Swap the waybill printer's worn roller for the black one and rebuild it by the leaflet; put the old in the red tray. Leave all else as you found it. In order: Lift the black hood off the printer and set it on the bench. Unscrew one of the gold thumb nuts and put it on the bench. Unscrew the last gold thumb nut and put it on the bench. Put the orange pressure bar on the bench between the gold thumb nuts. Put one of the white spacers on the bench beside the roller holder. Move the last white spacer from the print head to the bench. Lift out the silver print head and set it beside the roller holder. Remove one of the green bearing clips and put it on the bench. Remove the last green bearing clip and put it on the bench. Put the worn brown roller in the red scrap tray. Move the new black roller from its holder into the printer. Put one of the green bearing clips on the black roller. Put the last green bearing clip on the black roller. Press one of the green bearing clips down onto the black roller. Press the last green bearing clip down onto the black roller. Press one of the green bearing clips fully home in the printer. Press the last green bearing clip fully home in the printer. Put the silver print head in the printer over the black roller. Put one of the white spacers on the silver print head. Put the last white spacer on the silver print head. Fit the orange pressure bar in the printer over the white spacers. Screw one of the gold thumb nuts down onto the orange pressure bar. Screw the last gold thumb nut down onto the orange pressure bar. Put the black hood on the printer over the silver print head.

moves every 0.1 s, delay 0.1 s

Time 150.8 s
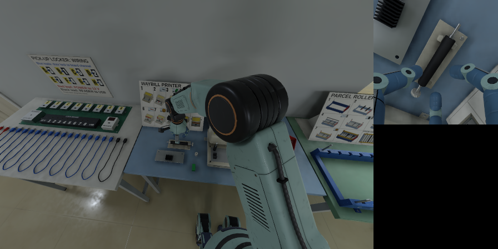C551 R489658348500600499512501599042t500471647i525515647m475514647e524541289

R501504500501500500500
hold
hold
R500508500t500501499i498499499m502499499
R501518501t500501500i499499500m501500500
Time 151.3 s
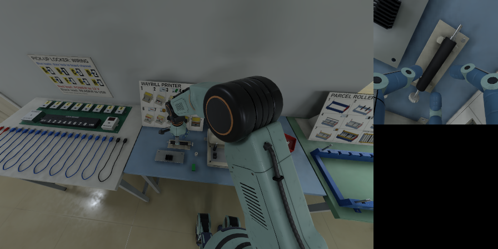C551 R489660348500600500512500599042t500471647i525515647m475514647e523542290

R501523501
R500522501
R500514500
hold
hold
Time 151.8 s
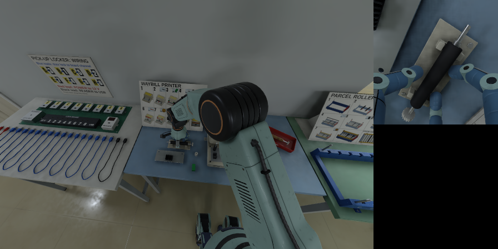C551 R489669348500600500512500599040t500472647i524514647m476514647e522547293

hold
Rt500504501i497498500m503498500
Rt500505501
Rt500505501
Rt500505501
Rt500506500
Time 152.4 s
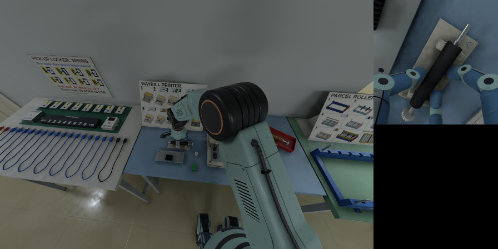C551 R489669348500600500512500599032t500477648i522512647m478513647e522546293

Rt500505500
Rt500505500
Rt500505500
R500501500t500507499i499499499m500499500
Ri499498499m501498500
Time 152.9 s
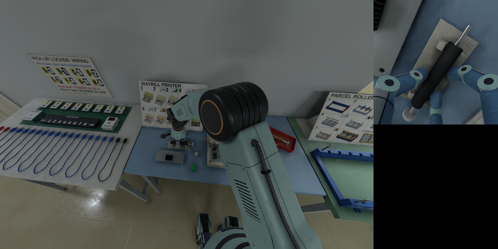C551 R489668348500600500512500599031t500480650i521513647m478513647e522546293

Rm501498499
Ri500496499m501497499
R500499501
R500491501
R501482499
